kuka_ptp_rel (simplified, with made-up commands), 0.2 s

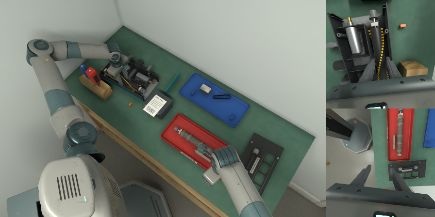R joints 113 21 -105 113 -72 76 -23, 504 -37 266, 0 0 -100, 94 33 0, 72. L joints 58 104 -89 104 92 -59 124, 298 699 47, 0 -1 -100, -81 -58 1, 41. Torso joints 747. Base. Camera 302 -175 1297, 10 43 -89, 93 -36 -7

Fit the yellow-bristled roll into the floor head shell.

R: PTP_REL {A1 -0.02, A2 -0.07, A3 -0.01, A4 -0.09, A5 0.01, A6 0.02, A7 -0.03}
L: PTP_REL {A1 -0.40, A2 -0.57, A3 -0.64, A4 -0.55, A5 -0.11, A6 1.00, A7 -0.02}
L: GRIP(31.0)
